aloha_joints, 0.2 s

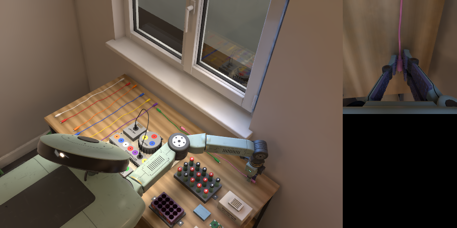R joints -10 94 96 61 88 84 -141, 866 -225 800, 10 0 -100, 100 0 10, 12. Torso joints 617. Base. Camera -104 -537 2170, 52 47 -71, 70 -71 4
[-0.178, 1.646, 1.671, 1.061, 1.531, 1.460, -2.453, 0.10, 0.617, 0.000, 0.000, 0.000]

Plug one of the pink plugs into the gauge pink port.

[-0.201, 1.677, 1.657, 1.096, 1.516, 1.487, -2.445, 0.08, 0.617, 0.000, 0.000, 0.000]
